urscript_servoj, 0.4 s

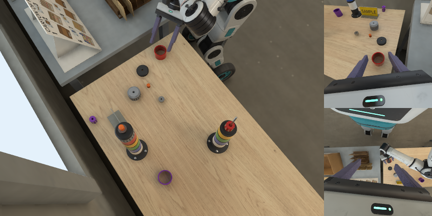R joints 128 4 -82 90 -52 98 -88, 300 53 482, 0 0 -100, 0 100 0, 128. L joints 72 25 -123 119 -154 103 146, 403 200 72, 58 40 -71, 58 -82 0, 78. Torso joints 388. Base. Camera 632 824 1132, -10 -31 -94, -91 41 -4
servoj([2.2292, 0.0685, -1.4342, 1.5729, -0.9051, 1.7191, -1.5390]) # right
rq_move(0) # right
servoj([1.2486, 0.4305, -2.1526, 2.0755, -2.6831, 1.7928, 2.5468]) # left
rq_move(100) # left
set_torso([0.388])
set_base([0.000, 0.000, 0.0000])

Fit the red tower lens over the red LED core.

servoj([1.2045, 0.4335, -2.1822, 1.9830, -2.7367, 1.7153, 2.5417]) # left
